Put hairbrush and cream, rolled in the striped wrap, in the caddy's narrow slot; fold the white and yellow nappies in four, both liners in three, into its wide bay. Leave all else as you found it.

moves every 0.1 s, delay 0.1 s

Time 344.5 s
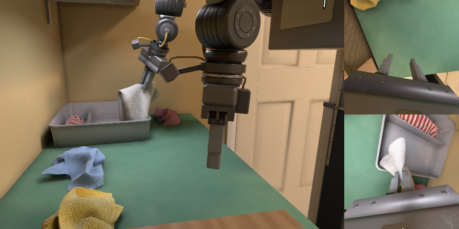C513 R474526470463591518434460563009e501427505 L516542349496600499524502597047e550448305

R535481469500484491500 L520501503500505498500
R535481469500484490500 L520501503500505498500
R534482471500484490500 L520502504501506497500
R535485469500483491500 L518502506501507498500
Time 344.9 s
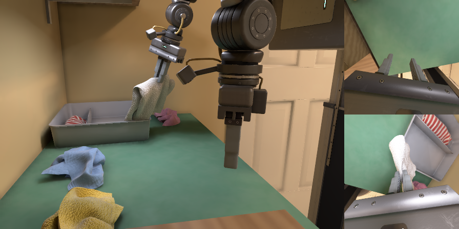C513 R486520459470594512419468549008e502422502 L523543350498600499530501595047e551448303

R535489467500483491500 L516503507500507499504
R535493464500482491500 L514503508500507499500
R534496464500481491500e504495476 L513503509500507499506
R535498464500481491500e504497474 L511503510500507500500
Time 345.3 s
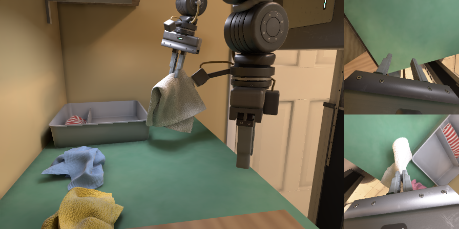C513 R499516446479597506407478529008e504418495 L529544353500600500539500592053e552449303

R535498464499481491500e505498473 L511504510500507500503
R535498464499481491500 L512504510500508500500
R536498464499481491500 L511504509500508500503
R535498465500482492500 L511503509500508500500
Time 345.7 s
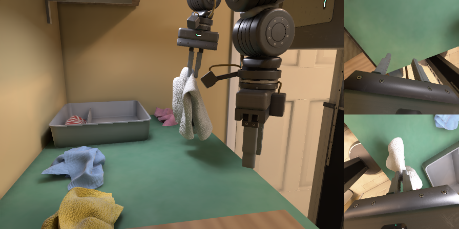C513 R513515433489599502401489504008e506417484 L533545356500600500548500588059e550450304

R534498465500482492500 L511503510500507500500
R529498470500485493500 L509503509500506500500
R522499478499488494500 L507503506500504500500
R512499489
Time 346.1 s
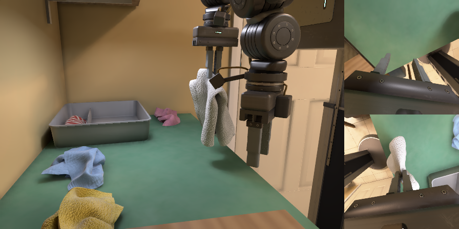C513 R525514420498600501402499482008e508418473 L537547360500600500555500583059e548452306

L501500502500501500500
R501499500500499500500
R500500500
hold
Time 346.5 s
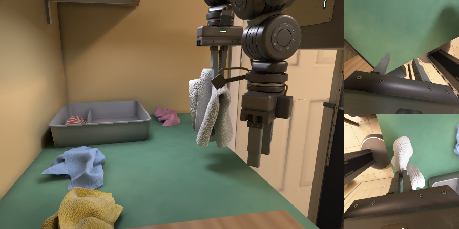C513 R527514418500600500402500478008e509418471 L538547360500600500557500582059e548453307

hold
hold
hold
hold
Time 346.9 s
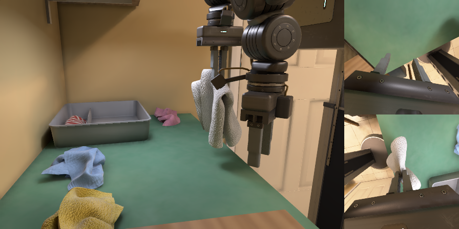C513 R527514418500600500402500478008e509418471 L538547360500600500557500582059e548453307

hold
hold
hold
hold
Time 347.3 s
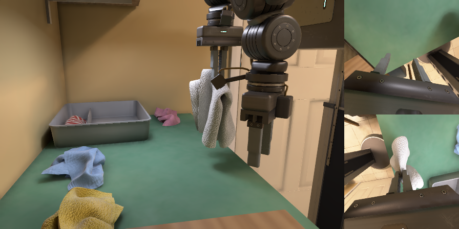C513 R527514418500600500402500478008e509418471 L538547360500600500557500582059e548453307

hold
hold
hold
hold
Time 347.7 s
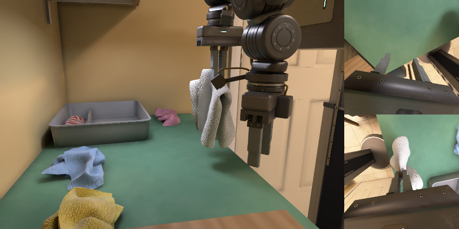C513 R527514418500600500402500478008e509418471 L538547360500600500557500582059e548453307

hold
hold
hold
hold
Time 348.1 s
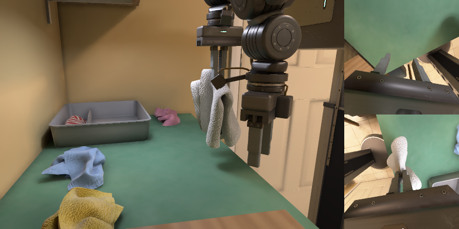C513 R527514418500600500402500478008e509418471 L538547360500600500557500582059e548453307

hold
hold
hold
hold
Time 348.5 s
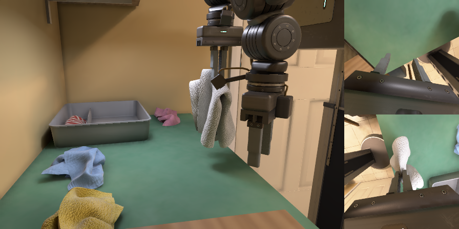C513 R527514418500600500402500478008e509418471 L538547360500600500557500582059e548453307

hold
hold
hold
hold
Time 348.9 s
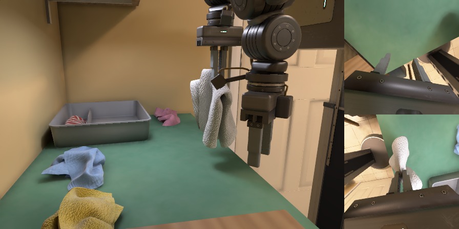C513 R527514418500600500402500478008e509418471 L538547360500600500557500582059e548453307

hold
hold
hold
hold
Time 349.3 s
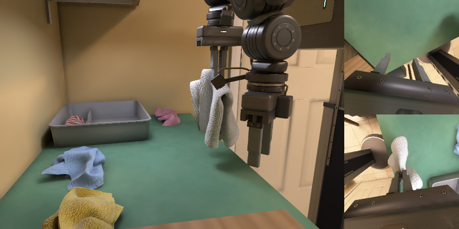C513 R527514418500600500402500478008e509418471 L538547360500600500557500582059e548453307

hold
hold
hold
hold
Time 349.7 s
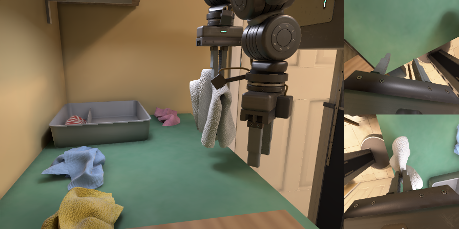C513 R527514418500600500402500478008e509418471 L538547360500600500557500582059e548453307

hold
hold
hold
hold
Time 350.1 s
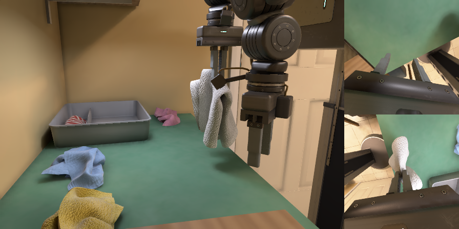C513 R527514418500600500402500478008e509418471 L538547360500600500557500582059e548453307

hold
hold
hold
hold
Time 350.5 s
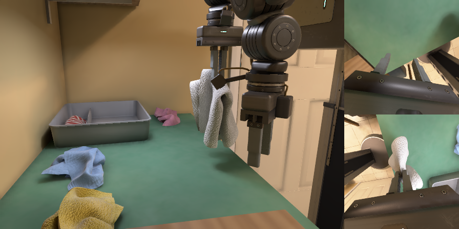C513 R527514418500600500402500478008e509418471 L538547360500600500557500582059e548453307

hold
hold
hold
hold
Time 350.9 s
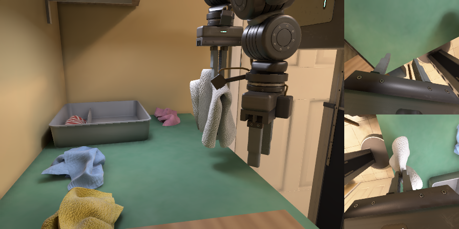C513 R527514418500600500402500478008e509418471 L538547360500600500557500582059e548453307

hold
hold
hold
hold
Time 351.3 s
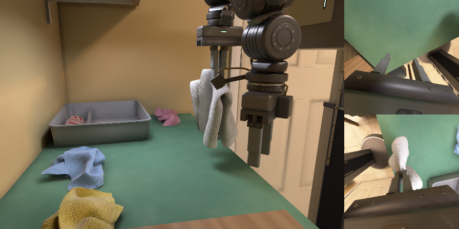C513 R527514418500600500402500478008e509418471 L538547360500600500557500582059e548453307

hold
hold
hold
hold
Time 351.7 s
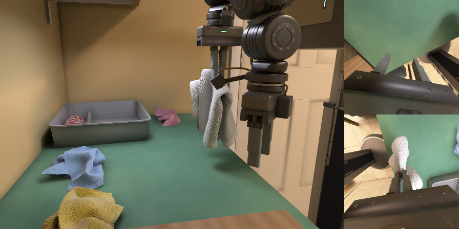C513 R527514418500600500402500478008e509418471 L538547360500600500557500582059e548453307

hold
hold
hold
R500499500500500499500
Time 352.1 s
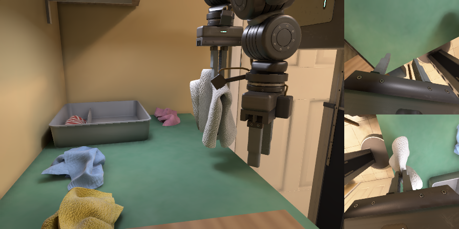C513 R527514418500600500402500478008e509418471 L538547360500600500557500582059e548453307

R500499501500504499500
R499500501500508500500
R498500501500513500500
R498500500500518500500
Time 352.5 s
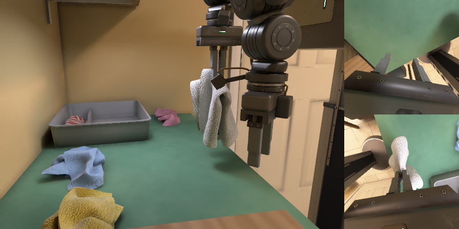C513 R527514418500600500401500485008e509419471 L538547360500600500557500582059e548453307

R497500501500521500500
R498500501500521500500
R498500501500521500500
R498499500500521500500
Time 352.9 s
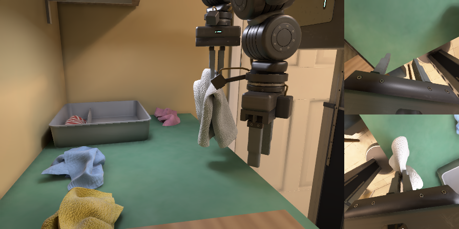C513 R526514419501600500401501512008e508420472 L538547360500600500557500582059e548453307

R497500501501521500500
R497500501501521500500
R498500501500521500500
R498500501500521500500
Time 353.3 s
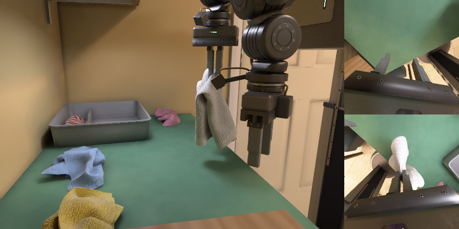C513 R524514419501600500409500542008e507422473 L538547360500600500557500582059e548453307

R497500501500521500500e500500501
R497500501500522501500
R497499501500521501500
R498499501500521500500
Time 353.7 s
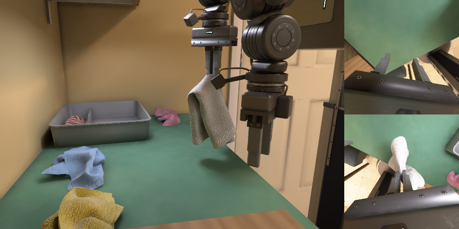C513 R523514419500600500425500566008e507422473 L538547360500600500557500582059e548453307

R497500500500521500500e502494500
R497500500500521500500
R497500501500521500500e502495499
R498500501500521500500
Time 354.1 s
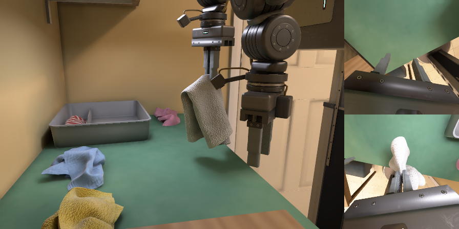C513 R522515419500600500443500582008e507421473 L538547360500600500557500582059e548453307

R497500501500521500500
R497500502500521500500
R496500502500521501500
R495500502501521502500
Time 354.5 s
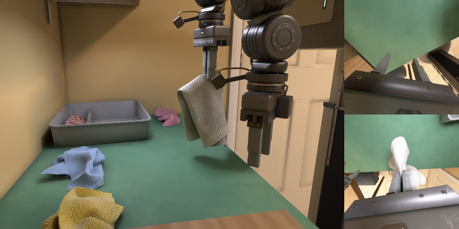C513 R521515420500600500472500596008e506422474 L538547360500600500557500582059e548453307

R494500502501521502500
R494501501500521502500e502495499
R494501502500521502500e504490498
R494500502500521502500e503492499
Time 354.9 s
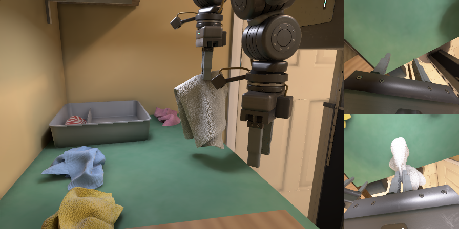C513 R519515420498600501496499600008e506422474 L538547360500600500557500582059e548453307

R494500502500521501500e501498500
R494500502500521501500
R494501502500521501500
R494501502500521502500
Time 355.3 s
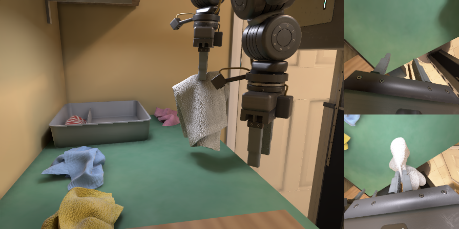C513 R516515421496600502524499597008e507420474 L538547360500600500557500582059e548453307

R494501502501521502500e501499497
R494500503501521502500e504492496
R495500502500521502500e504492496
R494500502500521502500
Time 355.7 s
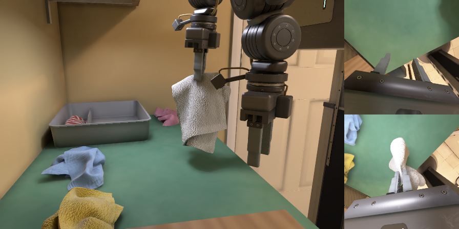C513 R514516422494600504552500585008e508419473 L538547360500600500557500582059e548453307

R495501502500521501500
R494501503500521501500
R494501503500521501500
R494500503500521502500
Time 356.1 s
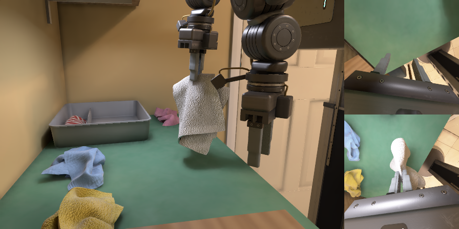C513 R512516423494600505574501567008e507421474 L538547360500600500557500582059e548453307

R495500502501521502500e503495496
R495500502501520502500e505490495
R496500501500513501500e504492496
hold
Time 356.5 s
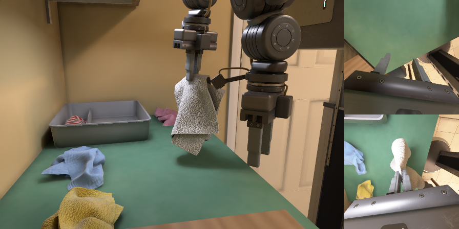C513 R510516423493599508588502547008e508419472 L538547360500600500557500582059e548453307

hold
hold
hold
hold
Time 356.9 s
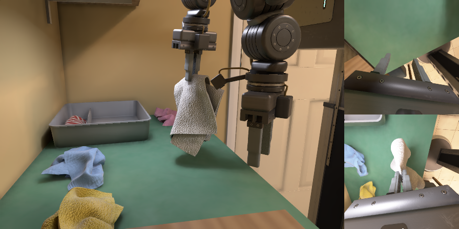C513 R509516423493600507588502547008e508419472 L538547360500600500557500582059e548453307

hold
hold
R496501502500508502500
R491503503500516504500
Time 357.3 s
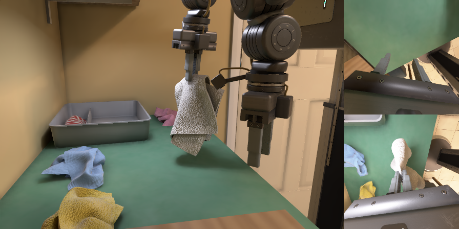C513 R509516423493600507589502546008e508419472 L538547360500600500557500582059e548453307

R488505504500521505500
R487505504500521505500
R487505504501520506500e501502495
R486505504501520506500e505495491
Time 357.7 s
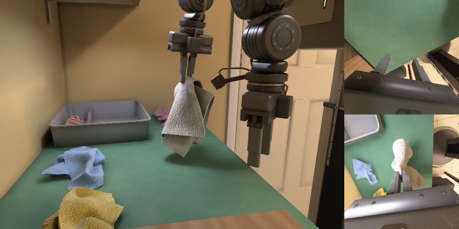C513 R504518425489599510598509519007e508421472 L538547360500600500557500582059e548452307

R486505504500520506500e505496491
R486505504500520506500
R487505504500520506500
R486506505500520506500
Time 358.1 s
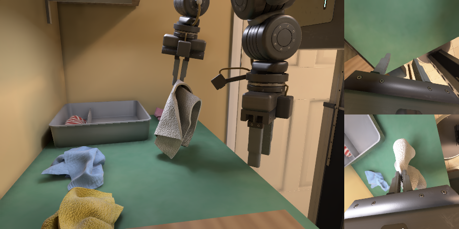C513 R499521426484598515598517492007e509421469 L538547360500600500557500582059e548453307

R486506505500521506500
R487505505500521506500
R487505505500520506500e502504492
R487505505500520506500e505499489
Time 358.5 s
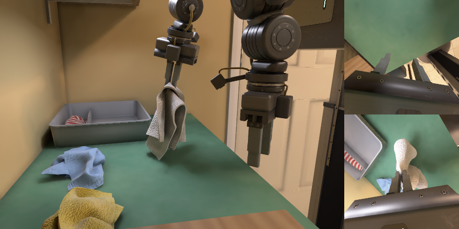C513 R494523428482597519592523469007e508424468 L538547360500600500557500582059e548453307

R485506505501520507500e505501489
R483507506500520507500e502507491
R478510509500519509500
R474512512500518510500
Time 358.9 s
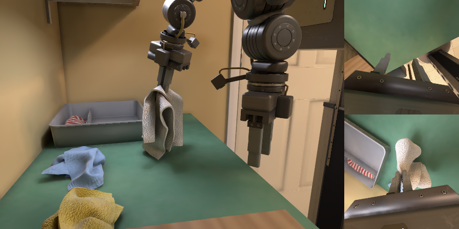C513 R488525430479595524579531447007e510425464 L538547360500600500557500582059e548453307

R471513513501518511500
R470514514501518512500
R470514513501518512500
R471514513500517512500
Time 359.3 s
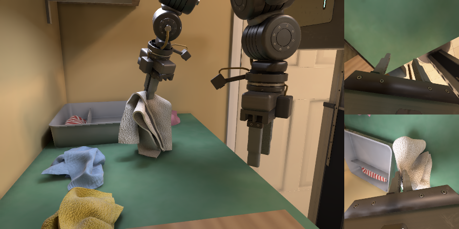C513 R475531436471590532555543429007e509434461 L538547360500600500557500582059e548453307

R471514513500517512500
R470513515501518512500
R471513516501518511500
R473511519500517511500
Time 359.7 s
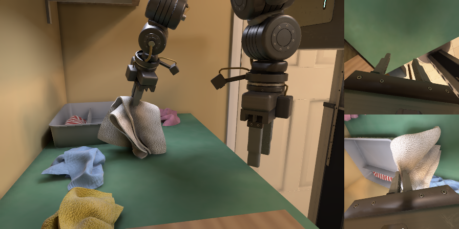C513 R465536441467586539533549420007e509441459 L538547360500600500557500582059e548453307

R477508527499511508500
R480505537
R482502545498502502500
R484501548e481497549
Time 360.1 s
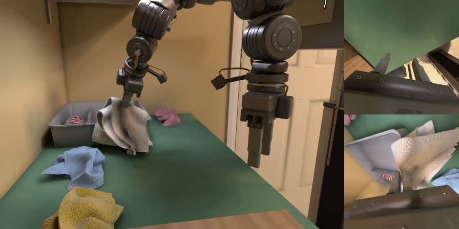C513 R455539454465583543518551416007e505446466 L538547360500600500557500582059e548453307

R485500549498501501500e484496548
R485501548498501500500
R485502548498501500500
R485502547497501500500e491501548
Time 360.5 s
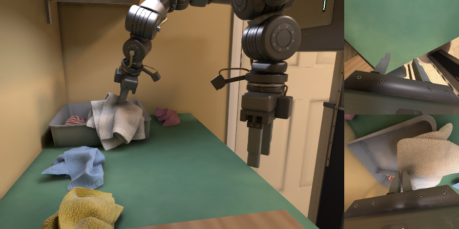C513 R450540470465584541517549414007e501445480 L538547360500600500557500582059e548453307

R486505548497500500500e493506551
R487507549497500500500e496506551
R487509549497500499500e499509549
R487506546497500499500e502509548
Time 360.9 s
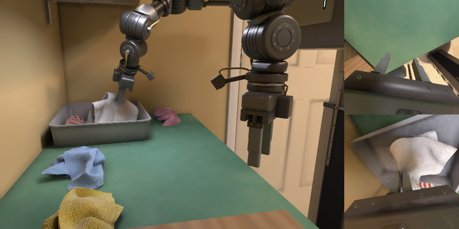C513 R444542491466586537517545412007e498447504 L538547360500600500557500582059e548452307

R490506539497500500500e502508540
R492503528
R495502515498500500500
R498500506
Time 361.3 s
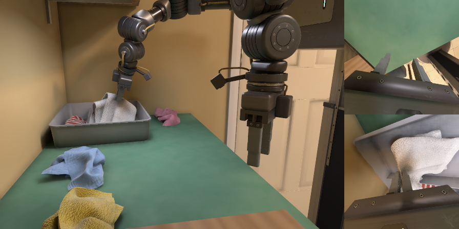C513 R441544503466587535518542411007e499449514 L538547361500600500557500582059e548452307

hold
hold
hold
hold
hold
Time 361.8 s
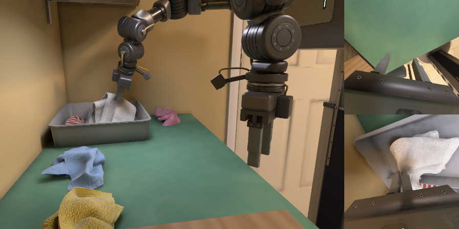C513 R441544503467588534518542411007e499449516 L538547360500600500557500582059e548453307

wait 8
R500504504499500500500
R500509509497500500500
R499516515496499499500e504516521
R499520519494499499500e505517525
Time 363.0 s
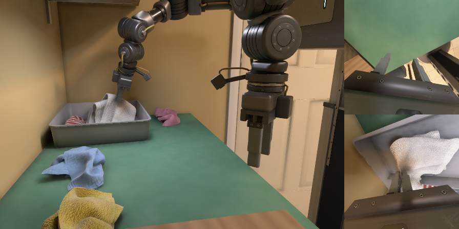C513 R440545505467588533518541410007e499450517 L538547360500600500557500582059e548453307

R499522523494499499500
R498521523493500499500
R498520521494500499500
R498519520493499499500
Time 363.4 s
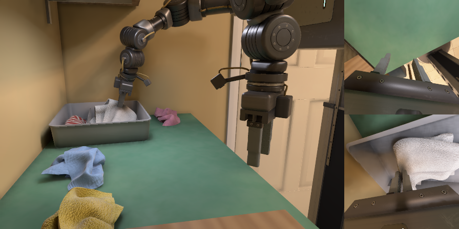C513 R440554514468591525520532407007e502457528 L538547360500600500557500582059e548453307

R497517518493499500500
R497516519493499499500
R497513517493499499500
R497511516493499499500
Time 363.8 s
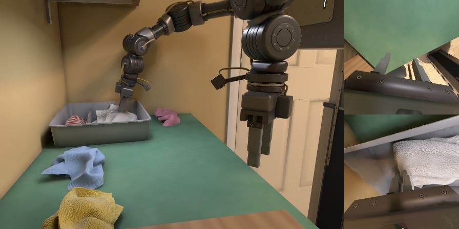C513 R439560520469593518521525406007e504460533 L538547360500600500557500582059e548453307

R497509515494499499500
R497508515495499499500
R497507515496499499500
R497505515497500500500
